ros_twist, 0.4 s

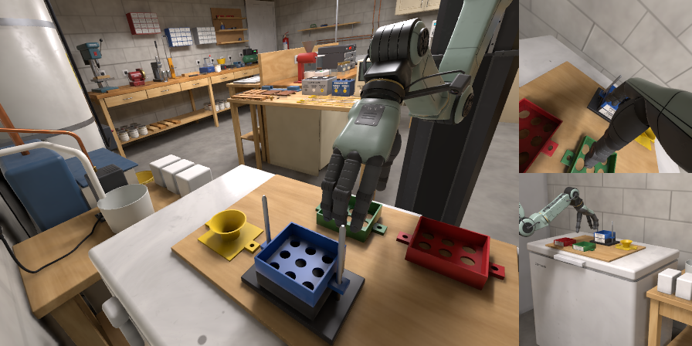R 662 -159 122, 2 0 -100, 99 -15 2, 115, tips 20 -13 148, 28 123 150, 5 125 150, -16 126 146. Camera 1037 -111 373, -72 -51 -46, -53 84 -10

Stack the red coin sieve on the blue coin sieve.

twist: {linear: {x: -0.071, y: 0.195, z: -0.068}, angular: {x: -0.01, y: 0.02, z: 0.02}}
gripper: {position: 0.115}
thumb: {thumb_x: 0.000, thumb_y: 0.000, thumb_z: 0.000}
index: {index_x: 0.000, index_y: 0.000, index_z: 0.000}
middle: {middle_x: 0.000, middle_y: 0.000, middle_z: 0.000}
ring: {ring_x: 0.000, ring_y: 0.000, ring_z: 0.000}
